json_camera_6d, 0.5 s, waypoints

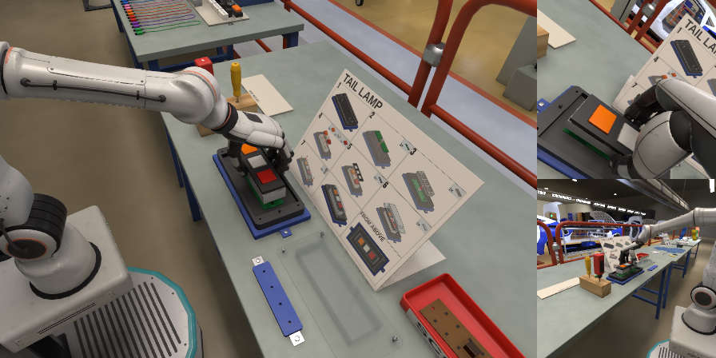R -28 -34 879, 1 69 72, 89 -34 31, 53, tips 21 29 177, 30 104 178, 5 103 178, -18 102 172, -39 101 155. Base. Camera 1533, 0 -70 -72
{"arm": {"position": [-0.028, -0.034, 0.879], "rotation": [-0.463, -0.640, 0.613, 0.886, -0.340, 0.314], "gripper": 0.053, "thumb": [0.021, 0.029, 0.177], "index": [0.030, 0.104, 0.178], "middle": [0.005, 0.103, 0.178], "ring": [-0.018, 0.102, 0.172], "little": [-0.039, 0.101, 0.155]}, "base": [0.000, 0.000, 0.000]}

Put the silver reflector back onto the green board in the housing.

{"arm": {"position": [-0.028, -0.032, 0.880], "rotation": [-0.458, -0.637, 0.621, 0.889, -0.331, 0.316], "gripper": 0.038, "thumb": [0.021, 0.049, 0.173], "index": [0.030, 0.093, 0.176], "middle": [0.005, 0.098, 0.177], "ring": [-0.018, 0.100, 0.173], "little": [-0.039, 0.100, 0.155]}, "base": [0.000, 0.000, 0.000]}
